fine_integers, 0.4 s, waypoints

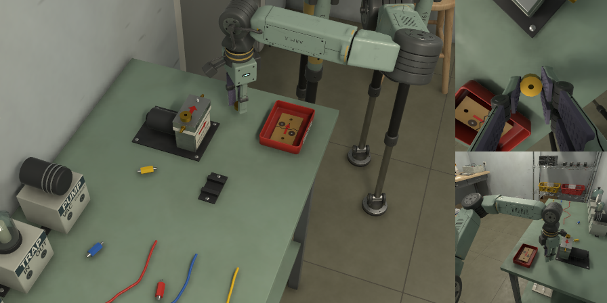R 447 -374 57, 0 0 -100, -94 -35 0, 24. Base. Camera 1483 -398 1057, -66 0 -75, 1 100 -2
44701,-37411,5701,-25749,17927,-14,2450,0,0,0

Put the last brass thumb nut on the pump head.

45305,-39265,11256,-30756,6332,28,2078,0,1,-1
